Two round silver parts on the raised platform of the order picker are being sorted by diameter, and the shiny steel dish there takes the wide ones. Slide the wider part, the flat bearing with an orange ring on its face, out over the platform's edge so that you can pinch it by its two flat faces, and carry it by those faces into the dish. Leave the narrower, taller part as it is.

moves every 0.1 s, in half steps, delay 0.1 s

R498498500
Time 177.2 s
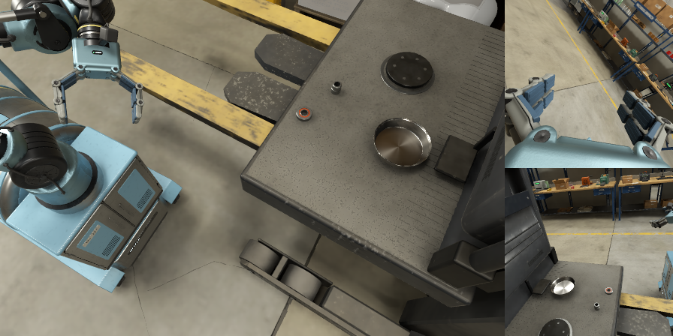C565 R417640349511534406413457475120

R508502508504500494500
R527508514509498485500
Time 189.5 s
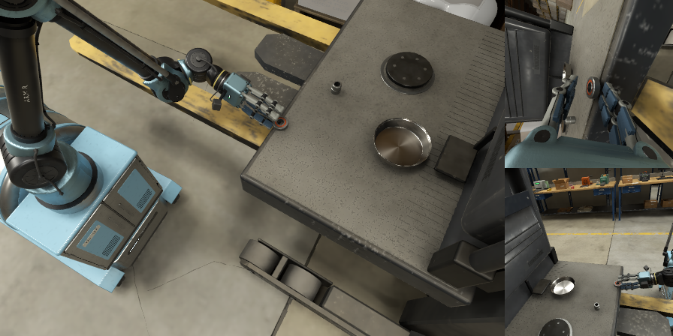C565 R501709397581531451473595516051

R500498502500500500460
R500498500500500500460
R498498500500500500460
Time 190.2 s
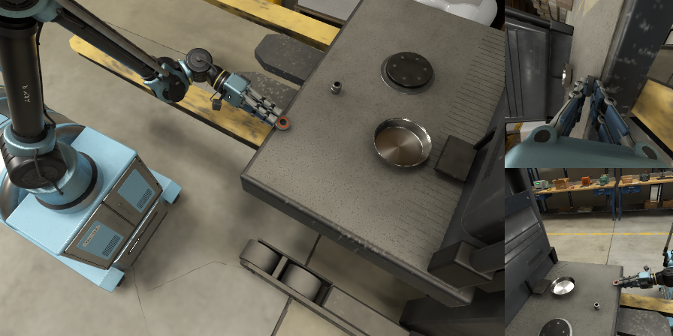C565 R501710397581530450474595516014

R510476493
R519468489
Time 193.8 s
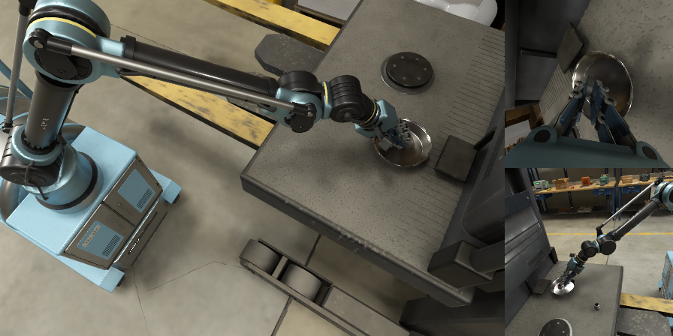C565 R585700372571571503430571497014

hold
hold
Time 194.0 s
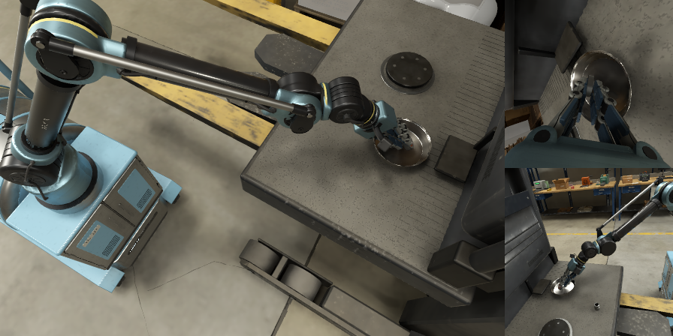C565 R585700372571571503429571497014

R498496500500500500516
hold
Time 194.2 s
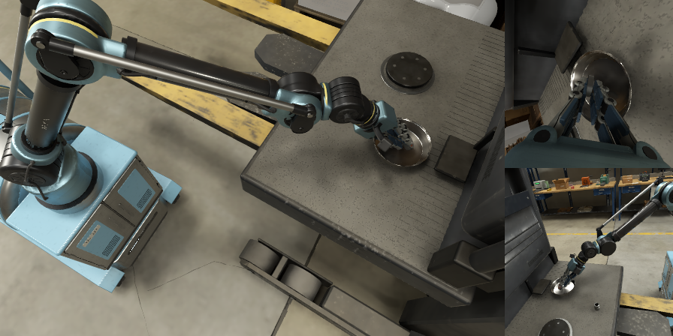C565 R585700372571571503429571497018

hold
hold
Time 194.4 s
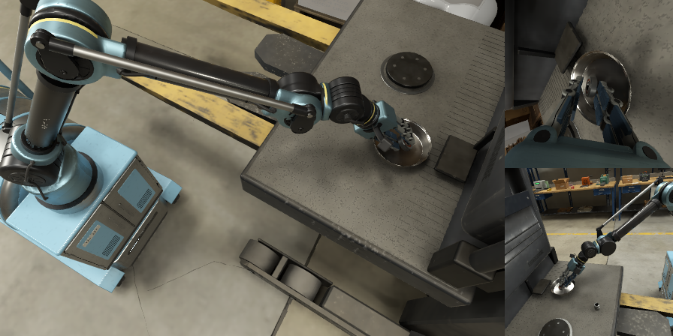C565 R585700372571571503429571497030

R498498502500500500513
R498500502
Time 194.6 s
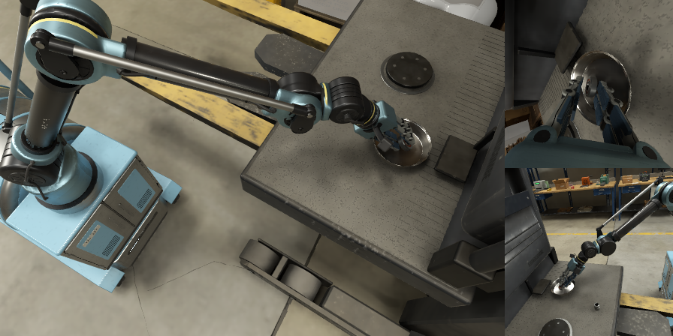C565 R585700372571571503429571497043

R498504502500500500510
R494502500
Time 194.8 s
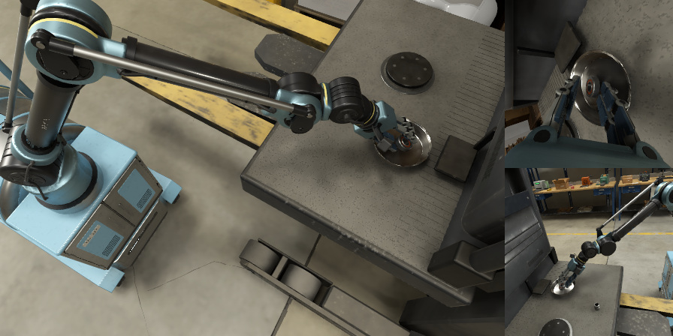C565 R585701372571571503429571497050

R490496501500500500503
R480474499
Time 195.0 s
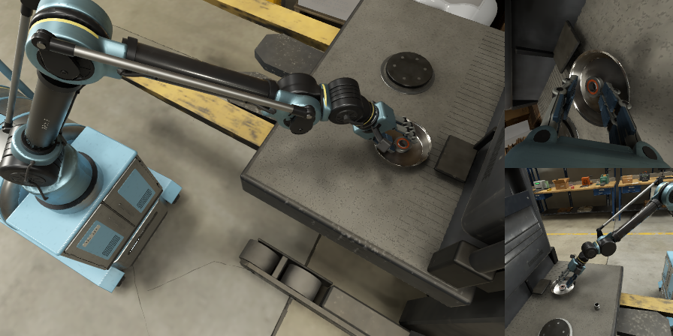C565 R584701372571571503429571497053

R472450500500500500512
R464422500
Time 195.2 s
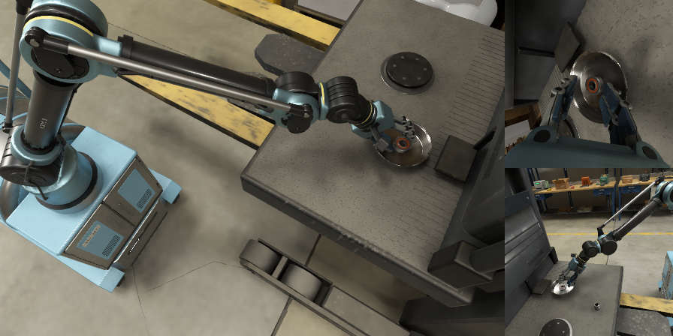C565 R581697372571571503429571497063

R460406500500500500525
R450400501
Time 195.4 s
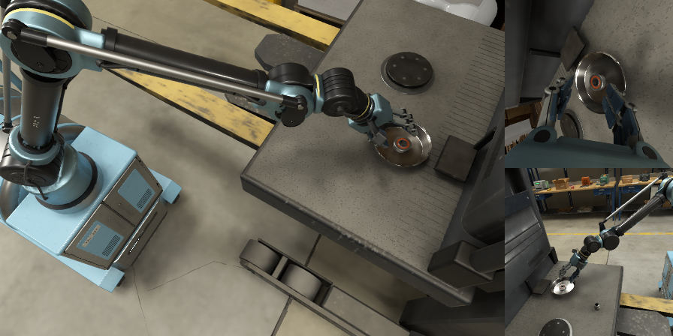C565 R578688371570571503429571497075

R444408501500500500525
R450426501
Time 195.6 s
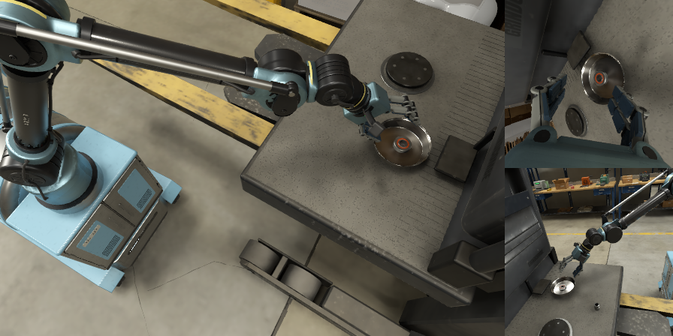C565 R572678371570571503429570497097

R462444500
R480470499
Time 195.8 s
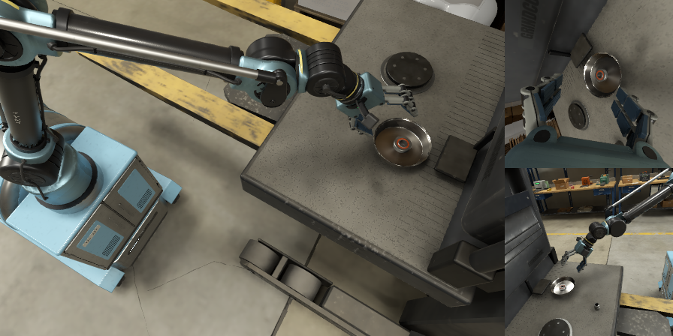C565 R568672371570571503429570497100

R492488500
hold
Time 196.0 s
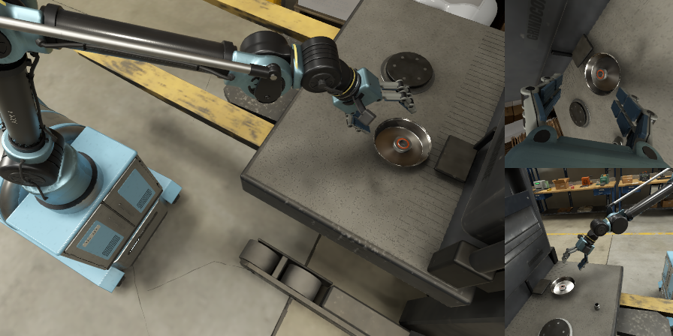C565 R567671371570571503429570497100

hold
hold
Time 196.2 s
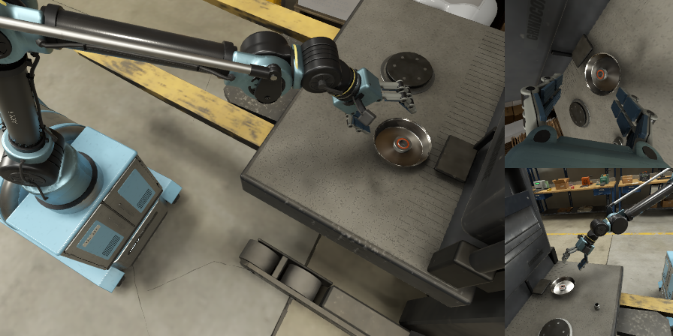C565 R567671371570571503429570497100

hold
hold
